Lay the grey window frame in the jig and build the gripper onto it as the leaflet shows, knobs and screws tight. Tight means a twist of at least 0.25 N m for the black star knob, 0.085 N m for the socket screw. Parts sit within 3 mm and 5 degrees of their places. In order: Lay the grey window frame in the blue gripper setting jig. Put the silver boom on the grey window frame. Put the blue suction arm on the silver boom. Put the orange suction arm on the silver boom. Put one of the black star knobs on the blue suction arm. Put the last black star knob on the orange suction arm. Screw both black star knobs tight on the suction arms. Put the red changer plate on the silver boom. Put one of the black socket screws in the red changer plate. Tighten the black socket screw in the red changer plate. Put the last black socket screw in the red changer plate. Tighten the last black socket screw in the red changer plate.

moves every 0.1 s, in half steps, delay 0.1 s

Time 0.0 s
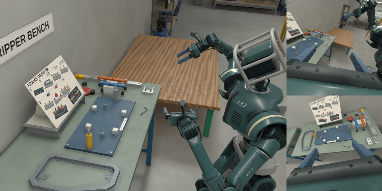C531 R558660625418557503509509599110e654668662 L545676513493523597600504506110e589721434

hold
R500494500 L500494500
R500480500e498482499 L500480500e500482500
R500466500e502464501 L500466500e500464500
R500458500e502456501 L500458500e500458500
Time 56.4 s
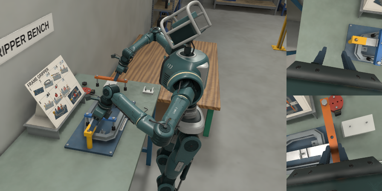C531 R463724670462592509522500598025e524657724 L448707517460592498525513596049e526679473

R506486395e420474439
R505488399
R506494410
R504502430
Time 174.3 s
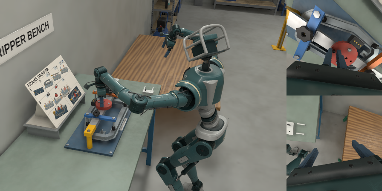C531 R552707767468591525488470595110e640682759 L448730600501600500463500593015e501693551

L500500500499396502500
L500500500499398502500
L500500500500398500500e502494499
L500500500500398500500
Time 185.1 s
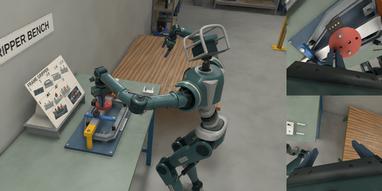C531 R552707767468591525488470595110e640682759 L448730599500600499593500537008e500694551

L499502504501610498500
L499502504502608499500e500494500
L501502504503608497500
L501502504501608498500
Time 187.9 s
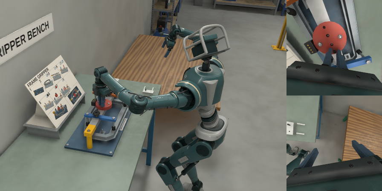C531 R552707767468591525488470595110e640682759 L448730600500600500583500444016e500693551

L500500500499392502500
L500500500499392502500
L500500500499394502500
L500500500499392502500e503496497
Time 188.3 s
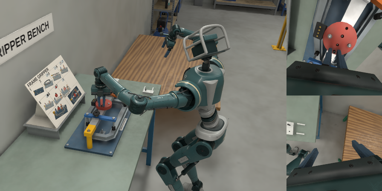C531 R552707767468591525488470595110e640682759 L448730600501600500598499522016e500694551

L500500500499392502500
L500500500501392502500
L500500500499392502500
L500500500500394500500
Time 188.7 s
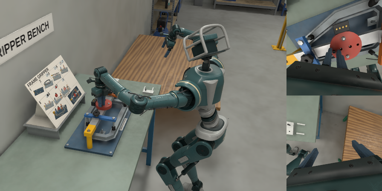C531 R552707767468591525488470595110e640682759 L448730600500600500550500586016e500694551

L500500500499392502500e502494499
L500500500499392502500
L500498500499392502500
L500500500499392502500
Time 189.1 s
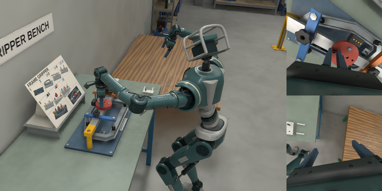C531 R552707767468591525488470595110e640682759 L448730600500600500471500596016e500693551

L500500500499394502500
L500500500500394500500
L500502500502392501500e503494497
L500502500499392502500
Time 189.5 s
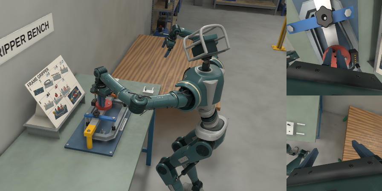C531 R552707767468591525488470595110e640682759 L448730600501600500411501545016e501693551

L500498500499392502500
L500498500499392502500
L500500500499398502500
L500502500500438500500
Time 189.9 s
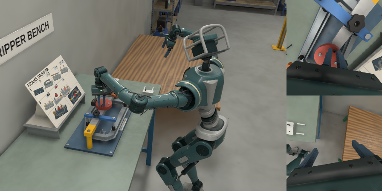C531 R552707767468591525488470595110e640682759 L448730600500600500406500465016e501693551

L500500500500480500500
hold
L500500500500500500484
hold
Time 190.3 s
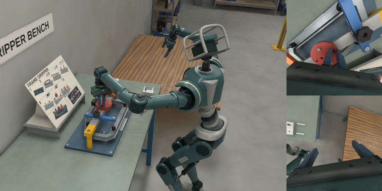C531 R552707767468591525488470595110e640682759 L448730600500600500414500449016e501693551

hold
hold
hold
hold
L500500500501546498500
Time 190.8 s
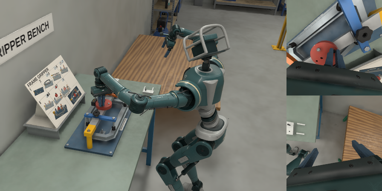C531 R552707767468591525488470595110e640682759 L447730600500600500414500448009e501693551

L502500501501592498500
L500500500501606498500e502494499
L500500500501606498500
L500500500501608498500
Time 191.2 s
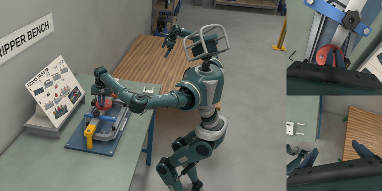C531 R552707767468591525488470595110e640682759 L448730600501600500405501531009e501692551

L500500500501608498500
L500500500500608500500
L498502501500608500500
L498502501501608498500
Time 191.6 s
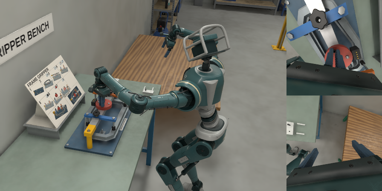C531 R552707767468591525488470595110e640682759 L448730599501600499458501591009e501693551

L498500501501608498500
L498502501501608498500e502494499
L498502501502608501500
L497502503502608501500
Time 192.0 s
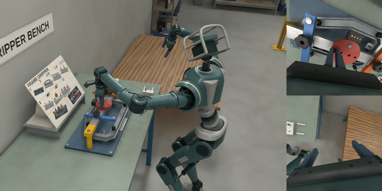C531 R552707767468591525488470595110e640682759 L448730599501600500538500593009e501693551

L497502503501608498500
L499502504501608498500
L499502504501608498500
L499502504502608499500
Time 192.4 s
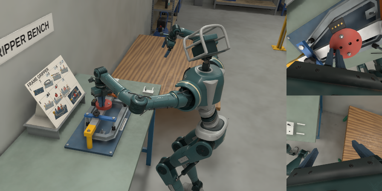C531 R552707767468591525488470595110e640682759 L448730599501600499594500535009e500694551

L499502504502608499500
L499502504502608499500e500496500
L499502504501608498500
L501502504501608498500
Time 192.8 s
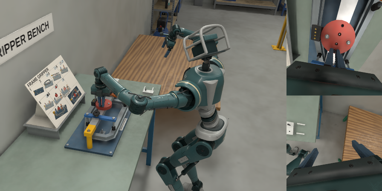C531 R552707767468591525488470595110e640682759 L447730599500600499590500456009e501693551

L501502504501608498500
L501502504501610498500
L501502504501610496500
L501502504499608496500
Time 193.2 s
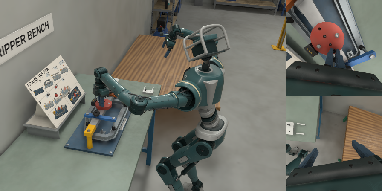C531 R552707767468591525488470595110e640682759 L447730599500600500538500407009e500694551

L501502504501608498500e499494502
L501502502501608498500
L501502502501600498500
L501502502501562498500
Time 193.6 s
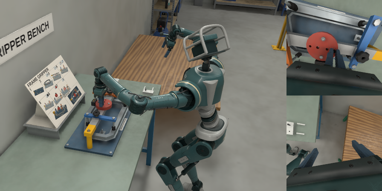C531 R552707767468591525488470595110e640682759 L447730599500600500460500408009e500694551

hold
L501502502500504500500
hold
L501502502500500500514
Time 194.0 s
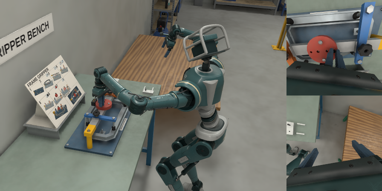C531 R552707767468591525488470595110e640682759 L447730600500600500451500413009e500694551

L501502502501500498507
hold
L501500498500498500500
L501500498500490500500
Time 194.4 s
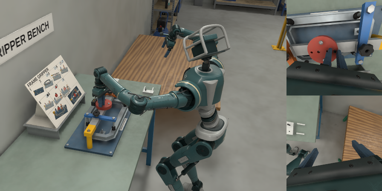C531 R552707767468591525488470595110e640682759 L448731600501600500451500413016e500694551

L500500500499454502500
L500500500499414502500
L500500500499396502500
L500500500500392500500
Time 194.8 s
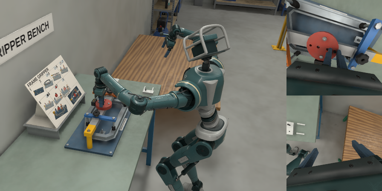C531 R552707767468591525488470595110e640682759 L448731600500600500503500400016e500694551

L500500500500392500500e499492502
L500498500499392502500
L500498500499392502500
L500500500499392502500
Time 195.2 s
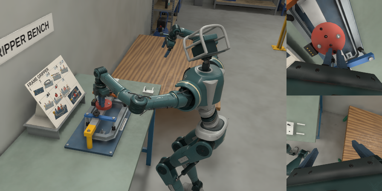C531 R552707767468591525488470595110e640682759 L448731600501600500582499443016e500694551

L500500500499392502500
L500500500501392502500
L500500500501392502500
L500502500499392502500e500496500
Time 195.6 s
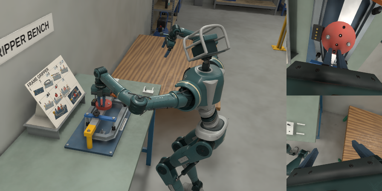C531 R552707767468591525488470595110e640682759 L448730600500600500599500511016e500694551

L500502500499394502500
L500500500499394502500
L500500500500392500500
L500500500500392500500e499494502
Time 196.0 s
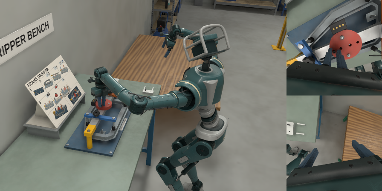C531 R552707767468591525488470595110e640682759 L448731600501600500551500586016e500694551

L500500500499392502500
L500498500499392502500
L500500500499392502500
L500500500499392502500
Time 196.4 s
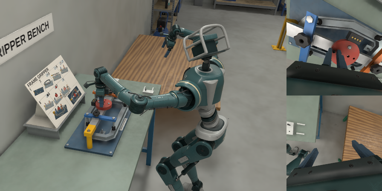C531 R552707767468591525488470595110e640682759 L448731600501600500472500596016e500693551

L500500500499392502500
L500500500499392502500e502494499
L500500500499392502500
L500498500501394502500
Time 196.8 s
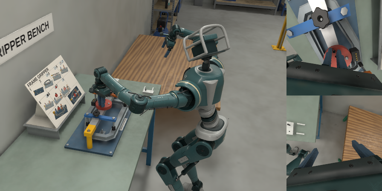C531 R552707767468591525488470595110e640682759 L448731600500600499415501553016e501693551

L500500500502392501500
L500502500500392500500
L500500500499392502500
L500500500499400502500e502490499
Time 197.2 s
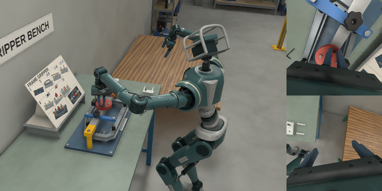C531 R552707767468591525488470595110e640682759 L448731600500600500403500474016e501693551

L500500500500438500500
L500498500500478500500
L500500500
L500500500500500500484
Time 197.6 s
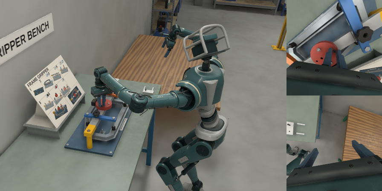C531 R552707767468591525488470595110e640682759 L448731600500600500414500448016e501692551

hold
hold
hold
hold
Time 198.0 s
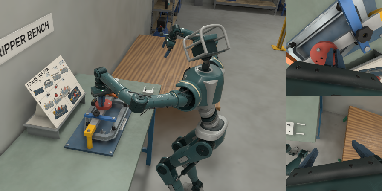C531 R552707767468591525488470595110e640682759 L447731600500600500414500448008e501692551

hold
L500500500501546498500
L500500500501592498500
L500502500501608498500
L500502500500608500500
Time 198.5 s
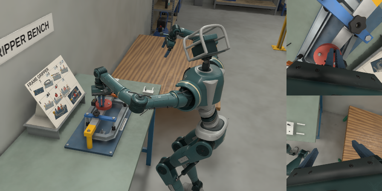C531 R552707767468591525488470595110e640682759 L448731600501600500401501511008e501692551

L500502500500606500500
L500502500501606498500
L500502500501608498500
L498502501501608498500
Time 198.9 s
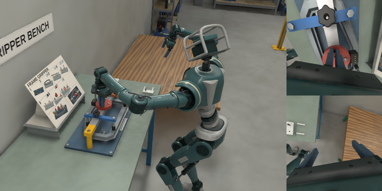C531 R552707767468591525488470595110e640682759 L448731600501600500440500580008e501693551

L498502501501608498500e499496502
L498502501500608500500
L498502501500608500500
L498502501501608498500
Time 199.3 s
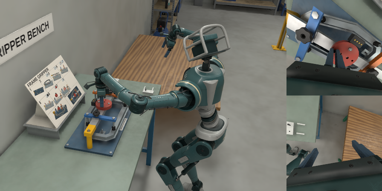C531 R552707767468591525488470595110e640682759 L448731599501600500507500600008e501693551

L498502501501610498500
L497502503500608500500
L499502504502608499500e500498500
L499502504502608499500
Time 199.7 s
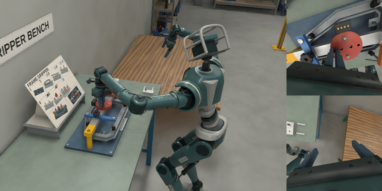C531 R552707767468591525488470595110e640682759 L448731599501600499578500562008e500694551

L499502504501608498500
L499502504501608498500
L499502504501608498500
L499502504502610499500e500496500
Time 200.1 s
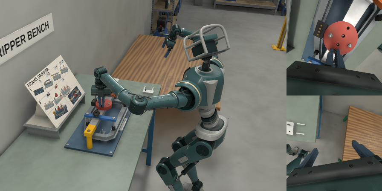C531 R552707767468591525488470595110e640682759 L448731599500600499599500485008e500694551

L501502504502608499500
L501502504501608498500
L501502504501608498500
L501502504501608496500
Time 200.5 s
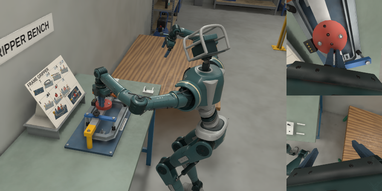C531 R552707767468591525488470595110e640682759 L447731599500600500556500417008e501694551

L501502504501608496500
L501502504501608498500
L501502502501608498500e500496500
L501502502501602498500
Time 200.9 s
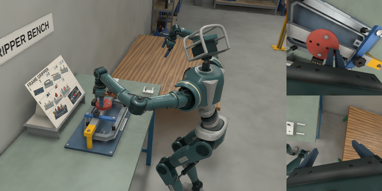C531 R552707767468591525488470595110e640682759 L447731599500600500478500403008e500694551

L501502502501562498500
L501502502500522500500
hold
hold
